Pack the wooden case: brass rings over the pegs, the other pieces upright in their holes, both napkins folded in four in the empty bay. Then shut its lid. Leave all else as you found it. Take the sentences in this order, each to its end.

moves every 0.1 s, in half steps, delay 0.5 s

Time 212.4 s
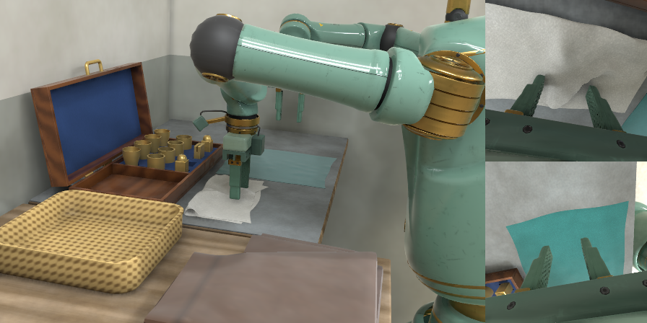C517 R532581603500600500597500476042e599530631 L503603523501600500525500597060e494523456

L502502499
L500502500
L500502500
L501502498
L501502498
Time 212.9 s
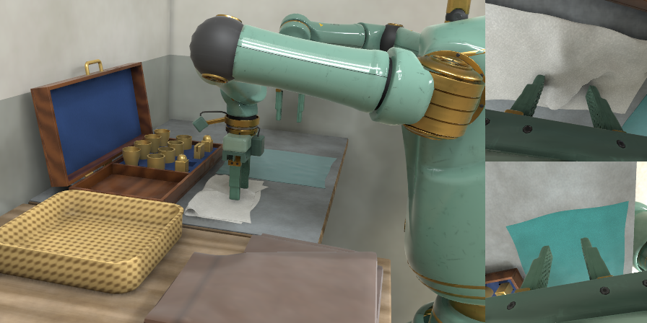C517 R532581603500600500597500476042e599530631 L503603523501600500525500597060e494523456

hold
L500502500500500500506
hold
L498502501500500500507
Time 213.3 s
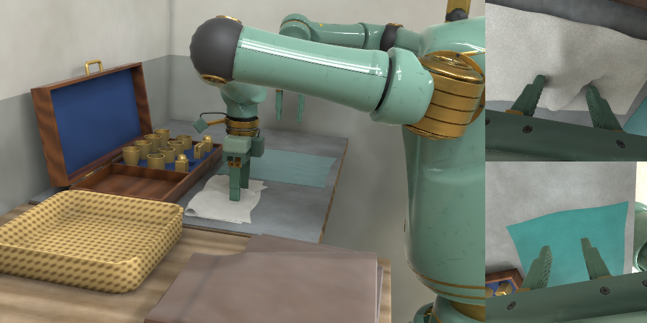C517 R532581603500600500597500476042e599530631 L503604523501600500525500597060e494523456

L498502501
L499502502502500499506
L497502503
L496502501502500499505
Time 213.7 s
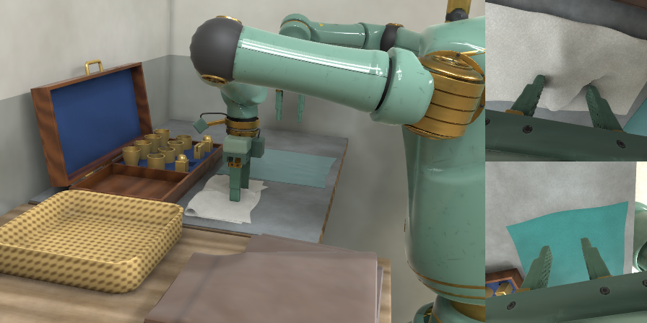C517 R532581603500600500597500476042e599530631 L503604523501600500525500597065e494523456

hold
L498502501500500500505
hold
L499500502502500501506
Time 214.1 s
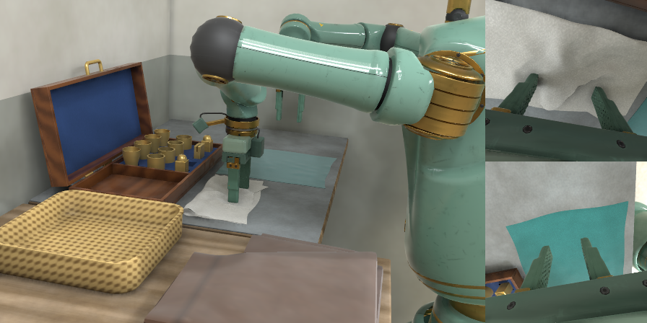C517 R532581603500600500597500476042e599530631 L503604523501600500524500597077e494524456

L497500503
L496502501502500499505
L498502501
L498502501500502500506
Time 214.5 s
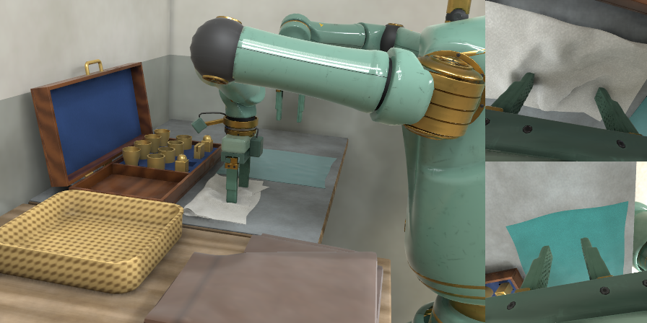C517 R532581603500600500597500476042e599530631 L502604523501600499524500597087e494524457

L497502503
hold
hold
hold
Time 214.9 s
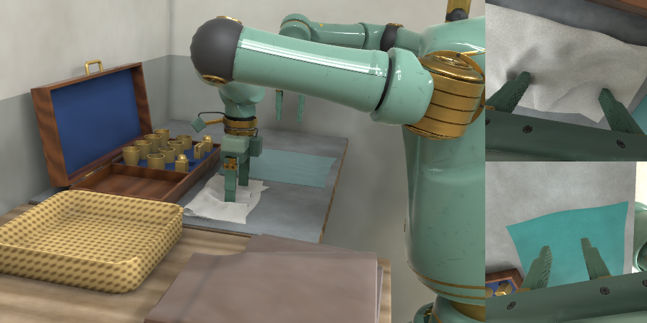C517 R532581603500600500597500476042e599530631 L502604524501600500524500597098e494524457

hold
L500488500
L499474498
L493456491
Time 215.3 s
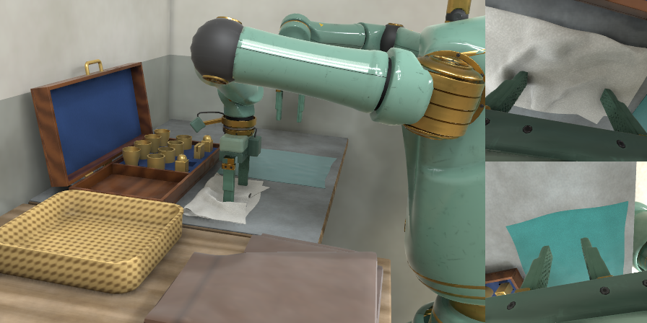C517 R532581603500600500597500476042e599530631 L501604524500600500525500597104e494524457

L489446484
L486446481
L484454480
L487464483
L490474486
L496486493
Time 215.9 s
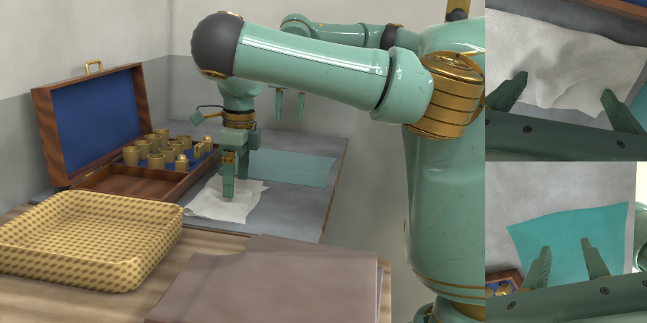C517 R532581603500600500597500476042e599530631 L500598523500600500525500597104e494519454

hold
hold
hold
L507502504500500500489
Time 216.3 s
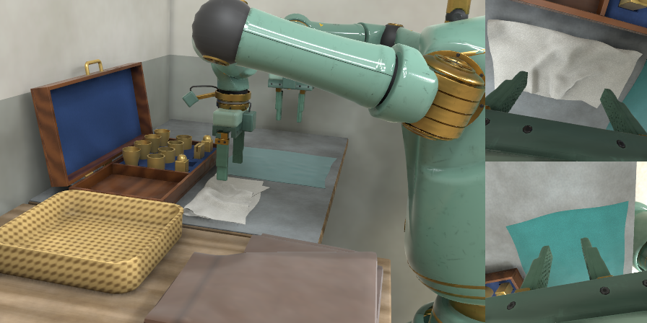C517 R532581603500600500597500476042e599530631 L497589519500600500525499597104e495515450

L514508513500500500467
L523512523
L529516529500500500476
L534516532
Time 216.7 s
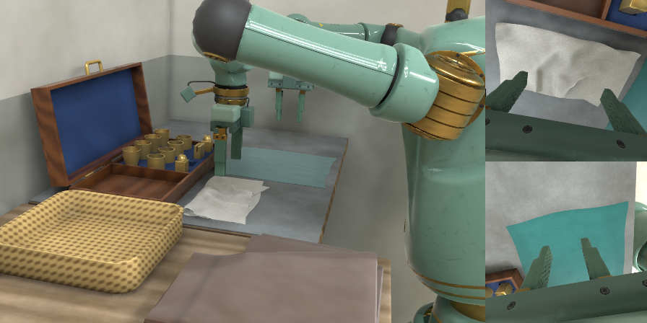C517 R532581603500600500597500476042e599530631 L497588519501600500525500597104e495515449

L535518534502500499476
L535518536
L535518536501498502477
L535520534
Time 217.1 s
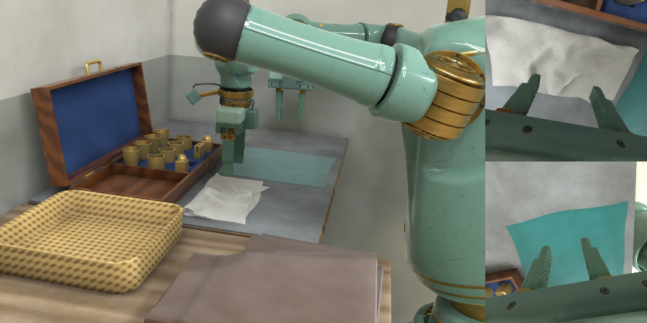C517 R532581603500600500597500476042e599530631 L501590523501600500525500597047e495515454

L532524531502500499500
L525528522
L516528514
L510526507
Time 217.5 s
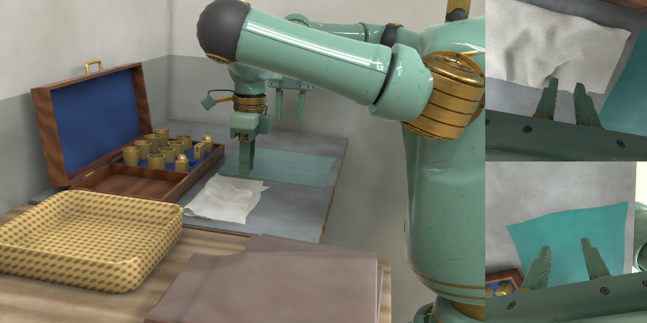C517 R532581603500600500597500476042e599530631 L508594530500600500524500597000e496517463

L507518502
L504510501
hold
hold
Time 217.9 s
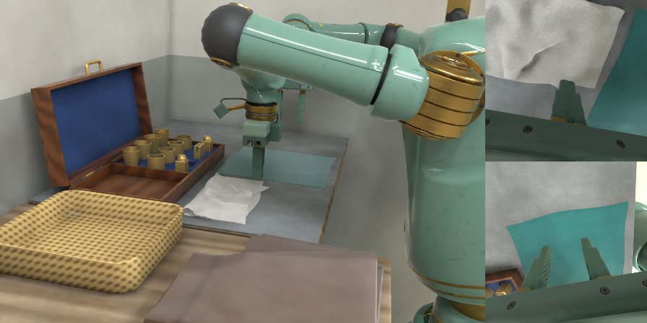C517 R532581603500600500597500476042e599530631 L513600535500600501524499597000e497520469

hold
hold
L500500500
L500502500
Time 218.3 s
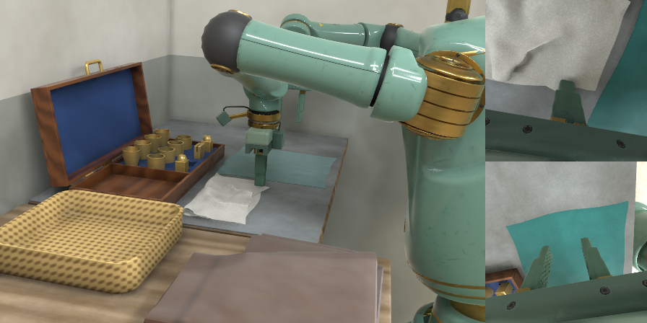C517 R532581603500600500597500476042e599530631 L513603536500600501524499597000e497522470

hold
L502502499
L502502499
L501504498
L499502498
L501502502
L500502506
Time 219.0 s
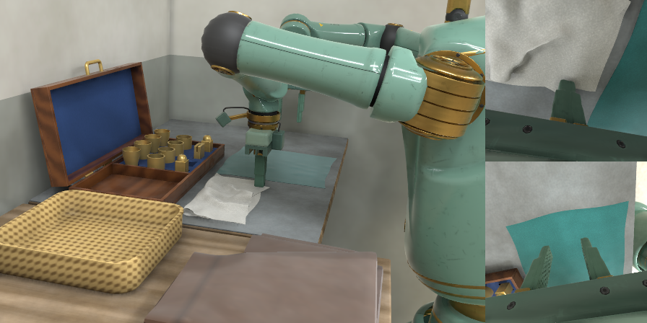C517 R532581603500600500597500476042e599530631 L513603536500600501524499597000e497522470

L499502511
L497502511
L499502511
L499502511
